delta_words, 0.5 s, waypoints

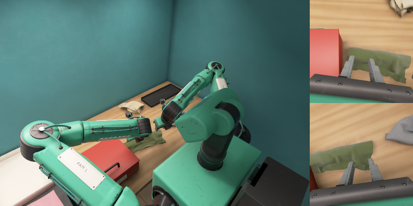R 55 729 725, -22 90 37, 86 1 50, 35. L -92 728 653, -29 83 49, 86 0 51, 35. Base. Camera 841, 2 61 79, 100 -3 0

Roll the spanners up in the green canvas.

R right 0 tipaway 0 L left 21 up 16 away 1 tipnear 8 ccw 1 tipright 5 B500500500
